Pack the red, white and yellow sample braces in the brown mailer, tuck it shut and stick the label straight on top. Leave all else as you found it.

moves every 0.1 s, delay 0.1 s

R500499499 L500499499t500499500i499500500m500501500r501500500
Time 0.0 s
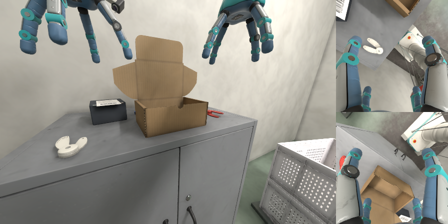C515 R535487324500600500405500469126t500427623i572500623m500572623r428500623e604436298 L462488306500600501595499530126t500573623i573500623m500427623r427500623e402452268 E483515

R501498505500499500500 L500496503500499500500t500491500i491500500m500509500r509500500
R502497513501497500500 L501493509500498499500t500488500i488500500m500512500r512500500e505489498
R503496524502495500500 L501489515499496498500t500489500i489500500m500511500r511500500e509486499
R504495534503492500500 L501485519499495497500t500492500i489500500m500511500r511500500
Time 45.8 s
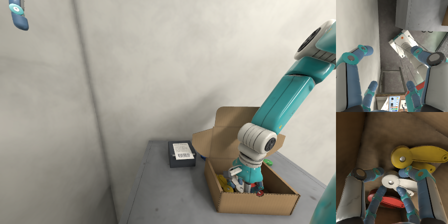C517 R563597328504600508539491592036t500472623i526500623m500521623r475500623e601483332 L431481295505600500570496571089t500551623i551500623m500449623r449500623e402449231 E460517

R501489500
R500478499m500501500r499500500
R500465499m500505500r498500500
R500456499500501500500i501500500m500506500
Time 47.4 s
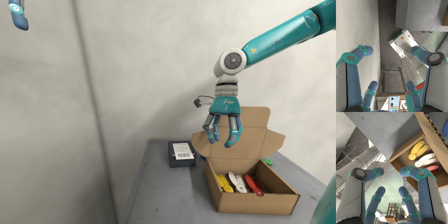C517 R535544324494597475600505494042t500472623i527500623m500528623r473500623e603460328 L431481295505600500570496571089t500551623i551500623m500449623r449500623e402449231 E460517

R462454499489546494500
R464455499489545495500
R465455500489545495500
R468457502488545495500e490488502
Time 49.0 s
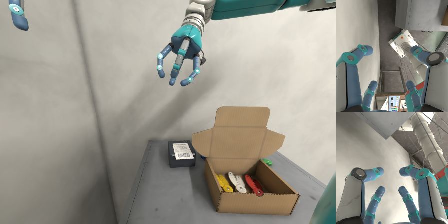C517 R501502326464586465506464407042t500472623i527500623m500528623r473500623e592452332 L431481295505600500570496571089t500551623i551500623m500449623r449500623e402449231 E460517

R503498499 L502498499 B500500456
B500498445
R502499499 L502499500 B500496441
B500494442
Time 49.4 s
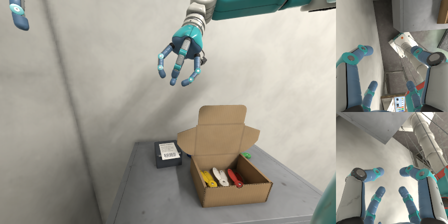C517 R502502326464586465506464407042t500472623i527500623m500528623r473500623e590452334 L431481295505600500570496571089t500551623i551500623m500449623r449500623e402449229 E460517

B501492448
B501491462
B500489483
B499487494
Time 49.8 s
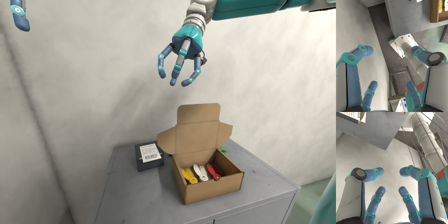C517 R502502326464586465506464407042t500472623i527500623m500528623r473500623e592452332 L431481295505600500570496571089t500551623i551500623m500449623r449500623e402450231 E460517

R499498498 L499498497 B500487486
B502487473
R503499500 L504498500 B503486462
B505484454
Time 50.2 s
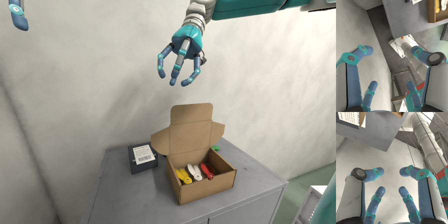C517 R501502326464586465506465407042t500472623i527500623m500528623r473500623e590452334 L431481295505600501570496571089t500551623i551500623m500449623r449500623e402450230 E460517

R500499501 B506483446
B508481445
B508478448
B508476448
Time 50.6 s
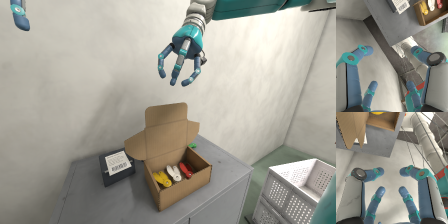C517 R502502326464586465506464407042t500472623i527500623m500528623r473500623e590452334 L431481295505600500570496571089t500551623i551500623m500449623r449500623e403449228 E460517

B507473452
R501499500 L501499500 B506471457
B505469467
B503466478
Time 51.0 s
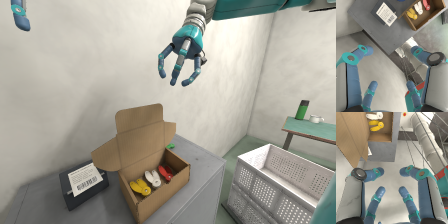C517 R502502326464586465506464407042t500472623i527500623m500528623r473500623e591452333 L431481295505600500570496571089t500551623i551500623m500449623r449500623e403449229 E460517

B502465491
R499499499 B500464499
L501498497
hold
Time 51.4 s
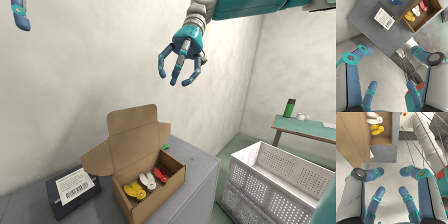C517 R502502326464586465506464407042t500472623i527500623m500528623r473500623e594452331 L431481295505600500570496571089t500551623i551500623m500449623r449500623e403449232 E460517

R502498498
hold
hold
hold
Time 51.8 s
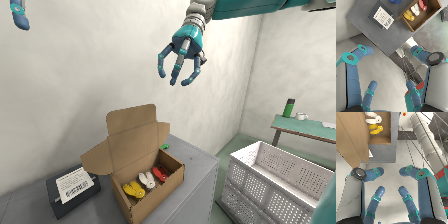C517 R502502326464586465506464407042t500472623i527500623m500528623r473500623e592452332 L431481295505600500570496571089t500551623i551500623m500449623r449500623e403449231 E460517

hold
hold
hold
hold
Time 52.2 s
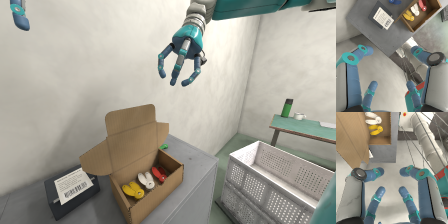C517 R502502326464586465506464407042t500472623i527500623m500528623r473500623e592452332 L431481295505600500570496571089t500551623i551500623m500449623r449500623e402449231 E460517

R500500500 L500500500 B500500500
R501503499e500508501 L501503499e500505500
R503507498e501516501 L503507497e500510500
R500513498e499521503 L500512498e499515499
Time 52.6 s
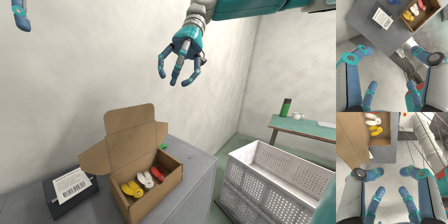C517 R502502326464586465506464407042t500472623i527500623m500528623r473500623e592452332 L431481295505600500570496571089t500551623i551500623m500449623r449500623e402449232 E460517

R497517500e498524503 L498517499e498519499
R498521500e499526503 L498521499e498522499
R502524498e500528502 L501524498e498524500
R504523497e501526501 L504522498e499524501
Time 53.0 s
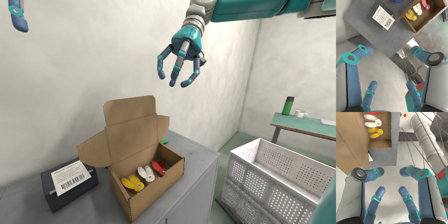C517 R501503326464586465506464407042t500472623i527500623m500528623r473500623e593454333 L431482295505600500570496571089t500551623i551500623m500449623r449500623e402449231 E460517

R503520499e501524501 L503520500e501522502
R500518500e501523501 L501519501e501520501
R500518500e500522501 L500518500e500519500
R501517499e500522501 L500517499e500519500
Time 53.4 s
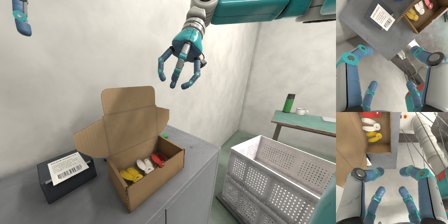C517 R502504326464586465506464407042t500472623i527500623m500528623r473500623e593456333 L431483295505600500570496571089t500551623i551500623m500449623r449500623e402450231 E460517

R501518499e500522501 L501517499e500520500
R500518499e500522501 L501518499e500520500
R500519500e500523501 L500520499e499521500
R500519500e500523501 L500519499e499521500
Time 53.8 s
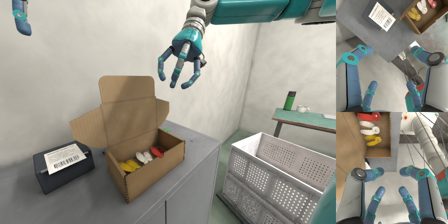C517 R501504326464586465506464407042t500472623i527500623m500528623r473500623e593457334 L431483295505600500570496571089t500551623i551500623m500449623r449500623e402450232 E460517

R501520499e500523501 L501519499e500521501
R501519499e500524501 L501518499e500521501
R501519499e500524501 L501519499e500521501
R500519499e500524501 L501519500e499521501
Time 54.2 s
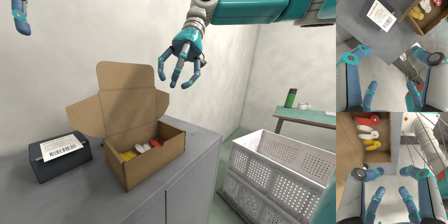C517 R502504326464586465506464407042t500472623i527500623m500528623r473500623e593458334 L431482295505600500570496571089t500551623i551500623m500449623r449500623e401450232 E460517

R501518499e500522501 L500518500e499520501
R501517499e500520501 L500517499e499519500
R501518499e500521501 L501518499e499520500
R500517499e500522501 L501517499e499520501
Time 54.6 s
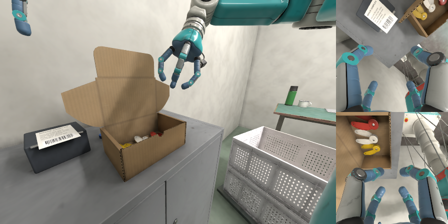C517 R502504326464586465506464407042t500472623i527500623m500528623r473500623e593459335 L431483295505600500570496571089t500551623i551500623m500449623r449500623e401450232 E460517

R500517500e499522501 L501517499e499519501
R501518500e500522501 L501518499e499520500
R501519499e500524501 L500519499e499521501
R501518499e500525502 L500518499e499521501
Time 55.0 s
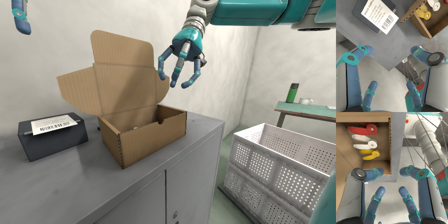C517 R502503326464586465506464407042t500472623i527500623m500528623r473500623e593460335 L431482295505600500570496571089t500551623i551500623m500449623r449500623e401450232 E460517

R500514499e499523502 L501513499e500518501
R500509499e499518501 L501509499e501514501
R501504499e499511501 L501504499
hold
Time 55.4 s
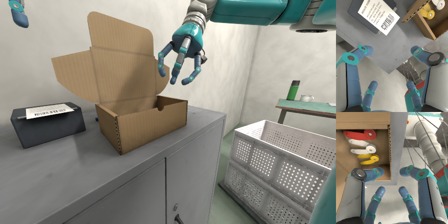C517 R502501326464586465506464407042t500472623i527500623m500528623r473500623e593461335 L431480295505600500570496571089t500551623i551500623m500449623r449500623e401449232 E460517

hold
hold
hold
hold
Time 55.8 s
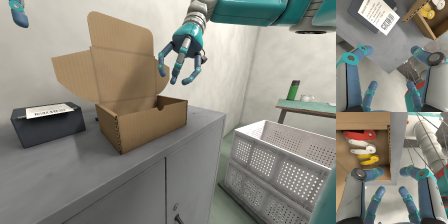C517 R502501326464586465506464407042t500472623i527500623m500528623r473500623e593463336 L431480295505600500570496571089t500551623i551500623m500449623r449500623e401450232 E460517

R497509499t500496500i504500500m500504500r496500500 L500499504504491495500e495497494
R495519499501499500500 L499498510508481490500e490497489
R496523499t500497500 L497497512510473484500
R499520499 L498498512510468479500
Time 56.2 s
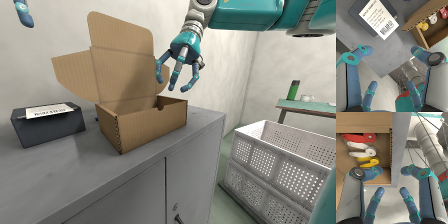C517 R500507326464587465506465407048t500469623i530500623m500531623r470500623e592464336 L431480298514598510554484582089t500551623i551500623m500449623r449500623e399449230 E460517

R500512499 L498499511508466476500
L497498511507467474500
L497498511505468471500
L496499511503470469500
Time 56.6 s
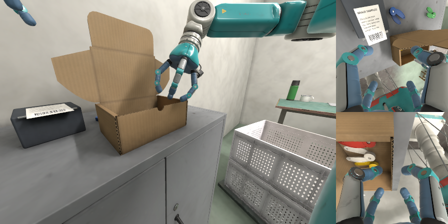C517 R500512325464587465507465407050t500468623i531500623m500532623r469500623e591466337 L430479304538586535499463593089t500551623i551500623m500449623r449500623e389456222 E460517

L497499511501473468500
L497499511500475466500
L499499512498477465500
L501499513497480466500
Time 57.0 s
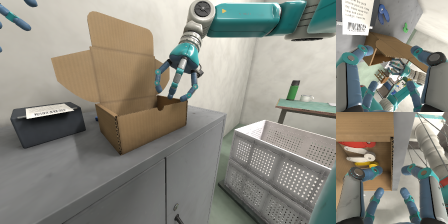C517 R500512326464587465507465407050t500468623i531500623m500532623r469500623e591466337 L429478310557561555446477581089t500551623i551500623m500449623r449500623e382467215 E460517

L508499515498487475500
L514499516499494486500
L517499516500497494500
L516499514
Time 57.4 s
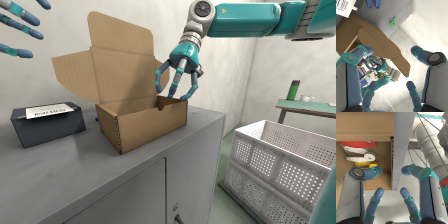C517 R500512326464587465506465407050t500468623i531500623m500532623r469500623e592466337 L433478317564543564430500571089t500551623i551500623m500449623r449500623e382475215 E460517

L510499508
L504499502
hold
hold
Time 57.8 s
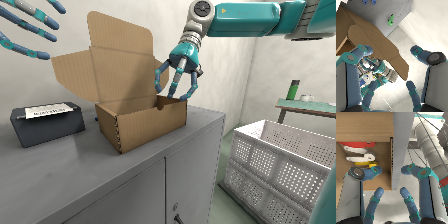C517 R500512326464587465507465407050t500468623i531500623m500532623r469500623e592466337 L436478320564542564429500571089t500551623i551500623m500449623r449500623e384475219 E460517

R501507500t500505500i496500500m500495500r505500500 L506498506t500491500i492500500m500508500r508500500
R500515500 L512497512500501500500t500487500i488500500m500512500r512500500
R500520501t500505500i496500500m500495500r505500500 L516497515i488500500m500512500r512500500
R500520500t500505500i496500500m500495500r505500500 L517496515t500490500i488500500m500512500r512500500
